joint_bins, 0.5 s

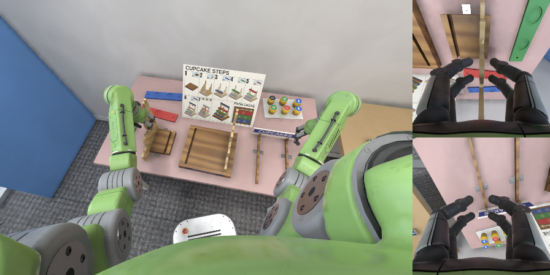R joints 45 -5 44 72 57 -144 -45, 375 -495 200, 0 0 -100, 55 84 0, 26, tips 18 -21 146, 18 21 147, -18 21 147, -18 -21 147. L joints 2 15 23 65 41 -113 -75, 611 195 170, 19 -7 -98, 35 94 0, 29, tips 18 23 147, 18 -23 147, -18 -22 146, -18 22 147. Torso joints 826. Base. Camera 98 -13 894, 47 -8 -88, -17 -98 0

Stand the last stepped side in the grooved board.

128 128 128 128 128 128 128 53 128 128 128 128 128 128 128 128 128 128 128 128 127 140 109 111 113 161 111 46 128 125 128 128 131 129 128 130 128 128 125 128 128 128 128 128
